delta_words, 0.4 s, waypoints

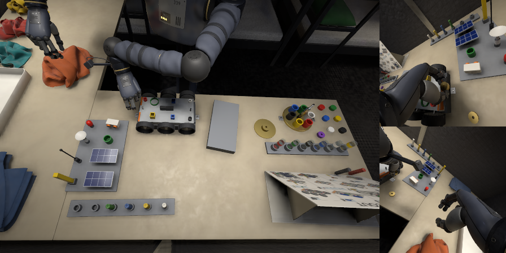R -461 502 563, 1 100 0, 1 0 -100, 25, tips 15 27 124, 24 67 125, 6 67 125, -10 40 66, -21 39 59. L -213 652 441, 0 100 0, -40 0 92, 19, tips 15 -31 124, 24 -65 125, 6 -64 125, -10 -43 56, -22 -41 51. Base. Camera 744, 6 89 46, 100 -6 0

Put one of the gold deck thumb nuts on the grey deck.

R right 0 close 1t500500500i500500500m500500500r500500500l500500500 L right 48 up 16 near 3 ccw 6 close 15t501489497i499505499m500506498r500500500l501500501 B500500500
